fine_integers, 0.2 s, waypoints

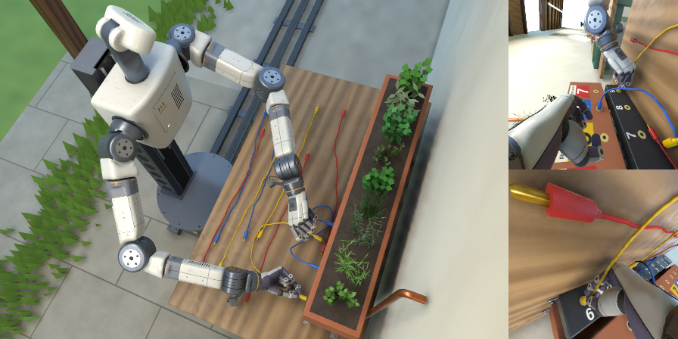R 717 -381 41, 98 -10 -15, -2 76 -66, 0, tips 15 43 124, 24 55 126, 5 55 126, -10 41 57, -22 41 51. L 706 -196 167, 74 -15 -65, 1 98 -21, 16, tips 17 -25 107, 18 -69 108, 6 -43 74, -10 -40 66, -22 -39 59. Base. Camera 799 -553 1422, -26 35 -90, 91 40 -10
71715,-38086,4103,-5342,16732,-6111,0,1545,4337,12378,2441,5451,12621,532,5527,12552,-956,4144,5682,-2176,4144,5135,70612,-19562,16671,-952,22943,-2470,1639,1703,-2476,10688,1751,-6889,10812,607,-4340,7388,-964,-4049,6560,-2153,-3867,5936,0,0,0

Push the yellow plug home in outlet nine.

73262,-38580,3994,-5241,16732,-6207,0,1728,6501,11405,2099,4089,12019,534,4348,11980,-1010,4201,5628,-2119,4072,5184,70835,-19648,16468,-951,22970,-2459,1650,1704,-2443,10684,1760,-6900,10827,609,-4389,7324,-968,-4043,6500,-2119,-3850,5927,-2,-4,-4
